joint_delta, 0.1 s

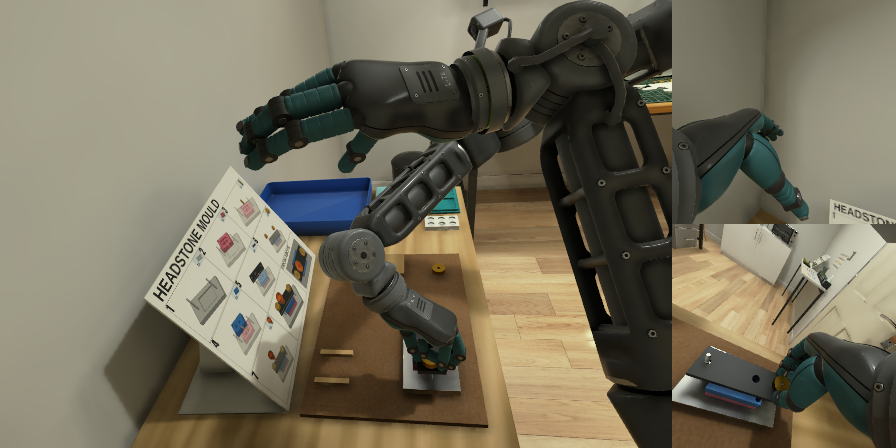R joints 59 18 -83 67 95 -95 -121, 447 -71 899, 1 -1 -100, -98 19 -1, 20, tips 15 30 124, 24 65 125, 6 66 125, -10 41 63. L joints 37 5 -48 121 -41 -95 81, 558 30 1296, 81 -15 -57, -52 -64 -57, 96, tips 15 12 123, 21 -106 124, 4 -106 125, -13 -107 122. Torso joints 560. Camera 465 371 1435, 18 -83 -53, -98 -14 -13

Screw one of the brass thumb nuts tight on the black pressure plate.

R456575555575520618698485t501511497i499493498m499491497r500500497
